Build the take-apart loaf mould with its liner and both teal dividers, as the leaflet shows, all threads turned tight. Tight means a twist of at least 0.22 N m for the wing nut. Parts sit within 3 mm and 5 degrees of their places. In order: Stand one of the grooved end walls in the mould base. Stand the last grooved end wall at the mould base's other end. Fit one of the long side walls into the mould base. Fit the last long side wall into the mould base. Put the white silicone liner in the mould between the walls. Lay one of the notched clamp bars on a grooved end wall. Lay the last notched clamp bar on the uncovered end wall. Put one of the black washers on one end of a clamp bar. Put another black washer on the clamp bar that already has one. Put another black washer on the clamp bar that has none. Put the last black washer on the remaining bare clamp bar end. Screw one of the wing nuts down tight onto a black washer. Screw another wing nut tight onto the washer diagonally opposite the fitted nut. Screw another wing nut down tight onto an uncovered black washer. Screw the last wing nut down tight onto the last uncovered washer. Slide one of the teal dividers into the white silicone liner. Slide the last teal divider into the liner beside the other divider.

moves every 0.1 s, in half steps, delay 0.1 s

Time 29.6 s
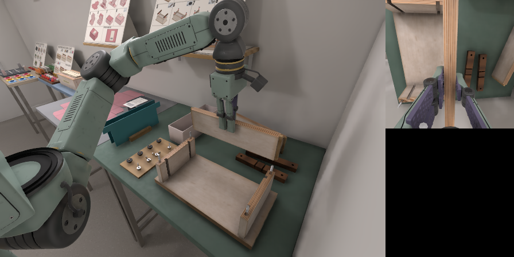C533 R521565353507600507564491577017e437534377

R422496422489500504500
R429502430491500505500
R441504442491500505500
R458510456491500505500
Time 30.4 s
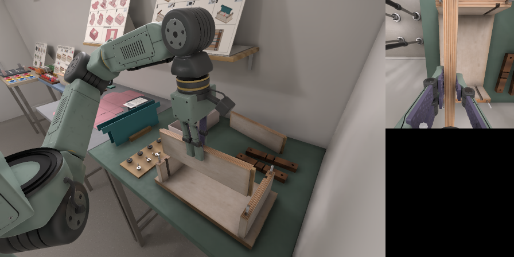C533 R500570332503600498564499577017e424534378

R500524500
R500512500
hold
hold
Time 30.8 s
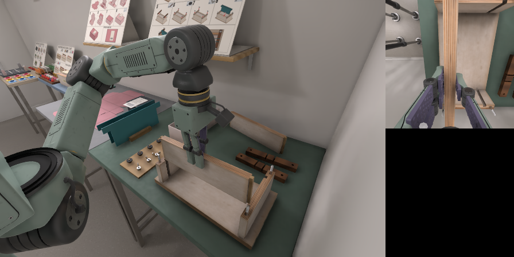C533 R500575332503600498564500577017e424537379

hold
R500502500
R499508502
R499512502
R500512500
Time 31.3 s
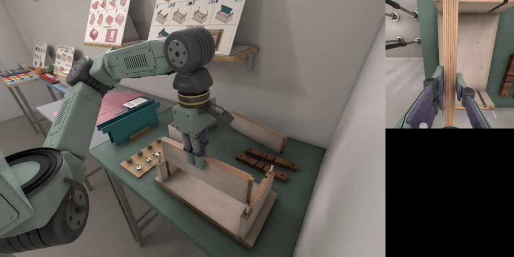C533 R500576333503600498564500577017e424537380

R498510499
R497508501
R499508502501500498500
R499510502
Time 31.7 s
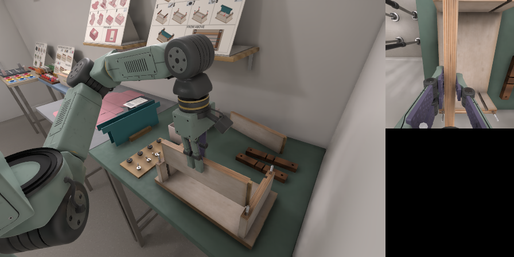C533 R500579333503600498564499577017e423538380

R500506500
hold
hold
hold
R501510498501500503500
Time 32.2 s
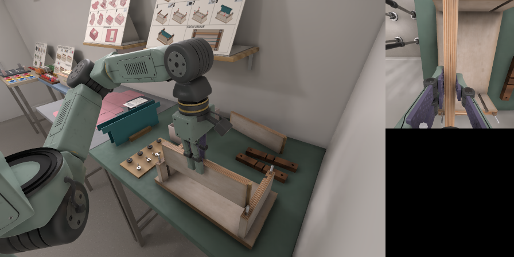C533 R500580333504600498564499577017e423539380

R501524498503500503500
R503540499503500503500
R503550499503500503500
R501556498
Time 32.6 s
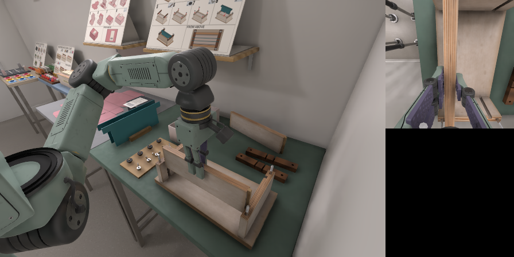C533 R500585332502600500564499577017e424540381

R500550500
R500536500
R500522500501500498514
R500510500
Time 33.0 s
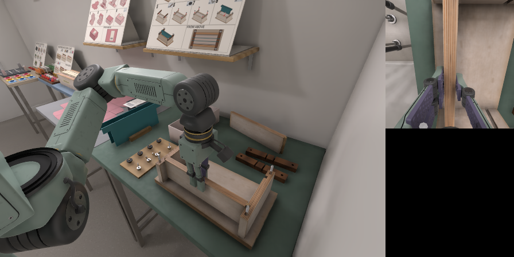C533 R500596332500600501564499577017e425544382

R498502499500500500500
R500500500
hold
R500500500
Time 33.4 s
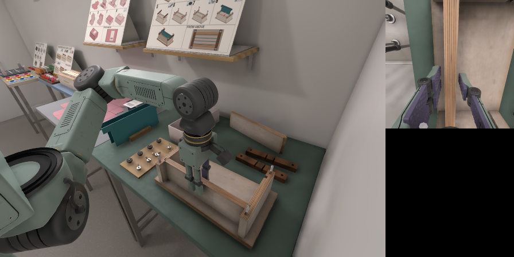C533 R500598332501600501564499577031e425544382

hold
hold
R500486500
R502470501
R500450500
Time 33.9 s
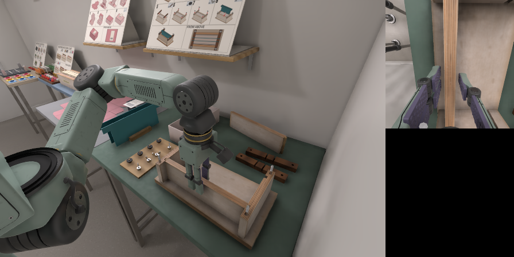C533 R500596332501600501564499577031e425544382

R500436500
R502438501
R506452505499500502505
R520468518499502502500
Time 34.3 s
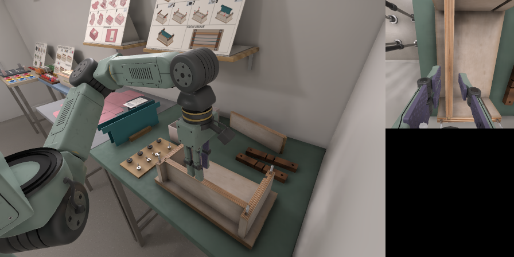C533 R501583333501600501564499577031e425539380

R537480535499504502500
R558486556499506502500
R575492570499508502500
R585498577501510503500
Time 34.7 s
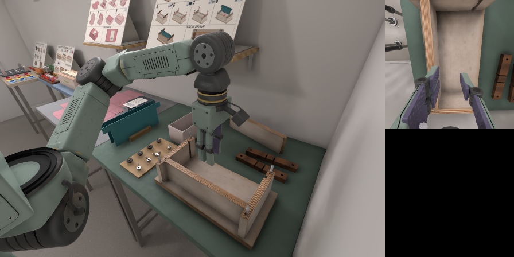C533 R510578342499600499566501575036e430538380

R592500582502510501500
R589506583502510501500
R589510583502510501500
R591516584504510500500
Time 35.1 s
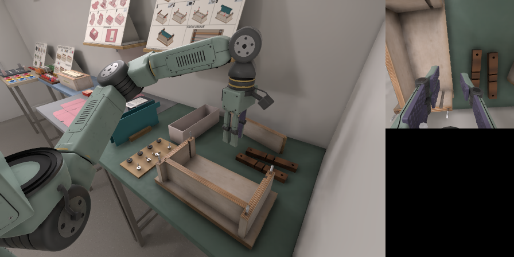C533 R530579360497600499572503570036e445541380

R592520582504510500500
R590522582504510500500
R588522581504510500500
R583522578503510499500
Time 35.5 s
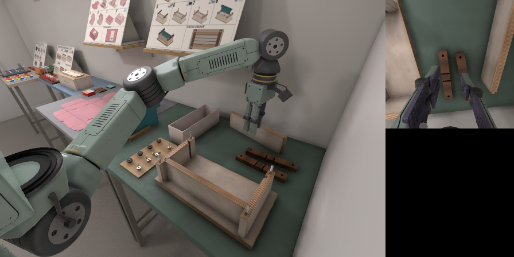C533 R550583378495600500577504564036e463545375

R579524576503510497500
R561524564503508495500
R545522550500506491500
R527518532502504492500
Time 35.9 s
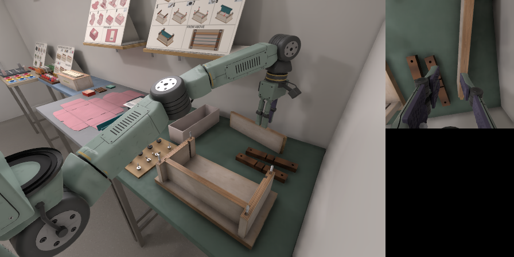C533 R564588393496600499581503559036e483549364

R513518519503502495500
hold
R503502503501500498500
hold
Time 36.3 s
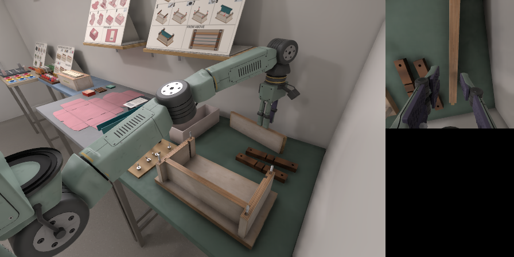C533 R567591397500600500582501558036e487552362

R500500500
hold
R500500500
R501502498
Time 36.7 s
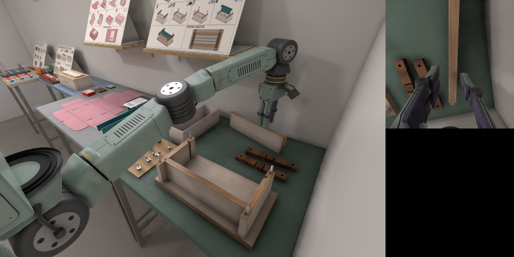C533 R567591397500600500582500558036e486552362

R501510498
R500520500
R500528500
R500532500
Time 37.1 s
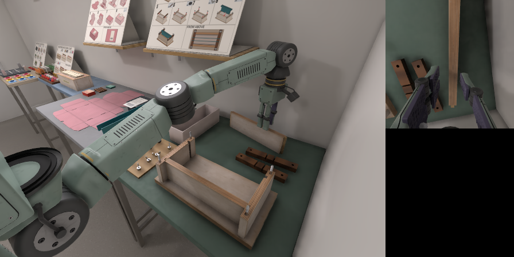C533 R567593397500600500582500558036e486553363

R500534500
R500534500
R500526500
R499518502
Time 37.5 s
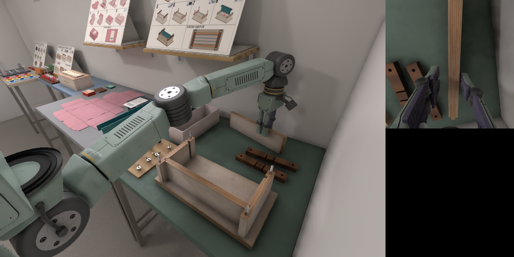C533 R567600397500600500582500558036e484556366

R500510500
hold
hold
R500498500501500498464
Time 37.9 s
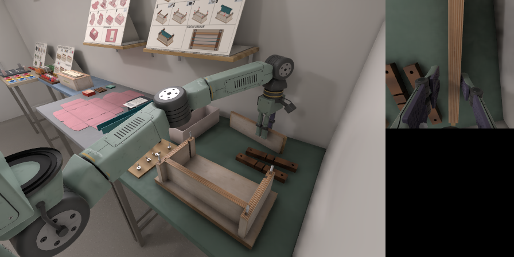C533 R567603397500600500582500558036e483557367

hold
hold
hold
hold
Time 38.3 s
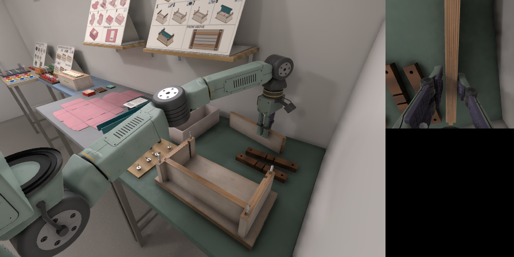C533 R567602397501600500582499558020e482557367

hold
hold
hold
hold
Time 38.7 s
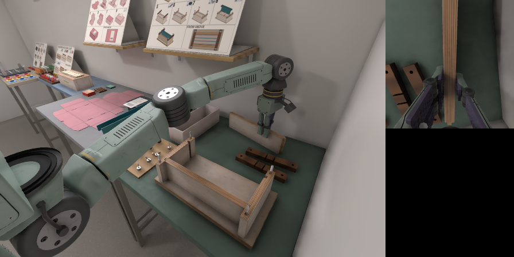C533 R567602397501600500582499558017e482557367

hold
R500490500499500502500
R498476495
R491460476502496505500
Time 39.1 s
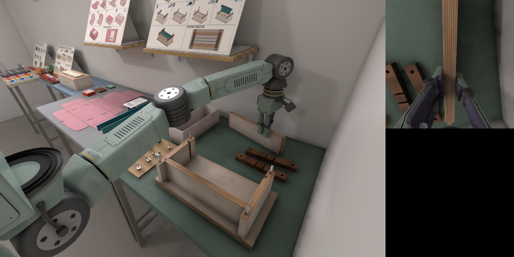C533 R567601397500600499582500558017e483557367

R482448458505492509500
R465440442502490505500
R446434426500488500500
R431434420499488497500
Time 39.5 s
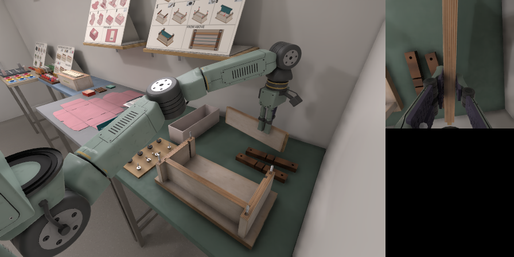C533 R562590386497600502578502563017e479551368

R429434416496488498500
R430436414496488498500
R431436415498488499500
R432440418498488499500
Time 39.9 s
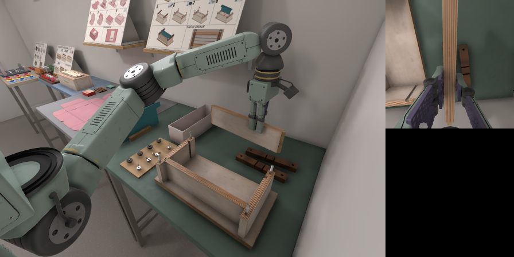C533 R546576368500600501571499570017e462542375

R432444418498490499500
R439458427496492498500
R448472436496492500500
R464490455496494500500
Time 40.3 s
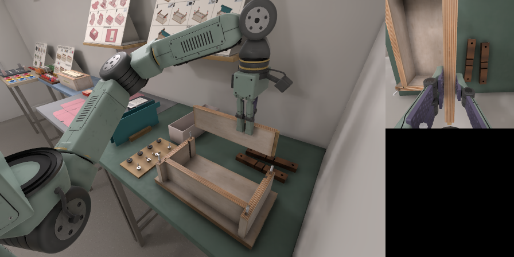C533 R532566351502600500566499575017e450535375

R477506469496496498500
R488526483
R496540494
R500536500
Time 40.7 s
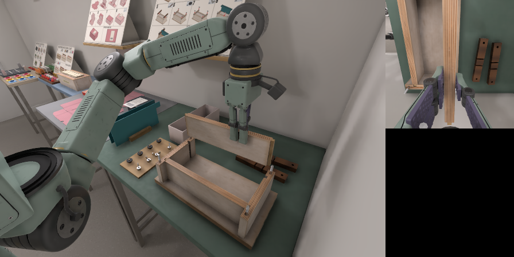C533 R528568345503600498564499577017e446535377

R499524502
hold
R500502500
hold
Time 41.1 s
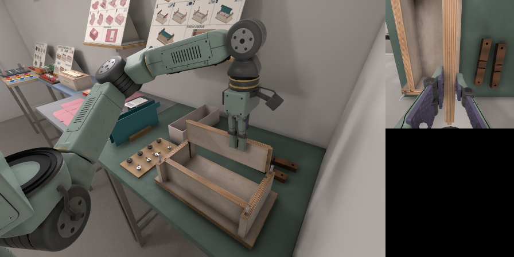C533 R528574345503600498564500577017e445538378

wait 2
R501502498501500503500
R501508498
R501512498501500503500
R500512500
